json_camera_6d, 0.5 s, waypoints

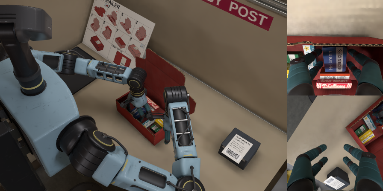R 102 148 1133, 0 66 75, -2 -75 66, 40, tips 18 -28 131, 19 28 131, -19 28 131, -19 -28 131. L -27 76 1374, 0 65 76, -66 -57 49, 63, tips 19 40 131, 19 -40 131, -19 -40 131, -19 40 131. Base. Camera 1919, 0 -65 -76
{"right": {"position": [0.102, 0.148, 1.133], "rotation": [-1.000, 0.013, -0.008, -0.015, -0.754, 0.656], "gripper": 0.040, "thumb": [0.018, -0.028, 0.131], "index": [0.019, 0.028, 0.131], "middle": [-0.019, 0.028, 0.131], "ring": [-0.019, -0.028, 0.131]}, "left": {"position": [-0.027, 0.076, 1.374], "rotation": [-0.752, 0.497, -0.433, -0.659, -0.570, 0.491], "gripper": 0.063, "thumb": [0.019, 0.040, 0.131], "index": [0.019, -0.040, 0.131], "middle": [-0.019, -0.040, 0.131], "ring": [-0.019, 0.040, 0.131]}, "base": [0.000, 0.000, 0.000]}

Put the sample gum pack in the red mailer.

{"right": {"position": [0.102, 0.148, 1.133], "rotation": [-1.000, 0.016, -0.005, -0.015, -0.753, 0.658], "gripper": 0.039, "thumb": [0.018, -0.029, 0.131], "index": [0.019, 0.028, 0.131], "middle": [-0.019, 0.029, 0.131], "ring": [-0.019, -0.028, 0.131]}, "left": {"position": [-0.028, 0.033, 1.328], "rotation": [-0.752, 0.497, -0.433, -0.659, -0.569, 0.491], "gripper": 0.063, "thumb": [0.019, 0.040, 0.131], "index": [0.019, -0.039, 0.131], "middle": [-0.019, -0.039, 0.131], "ring": [-0.019, 0.039, 0.131]}, "base": [0.000, 0.000, 0.000]}
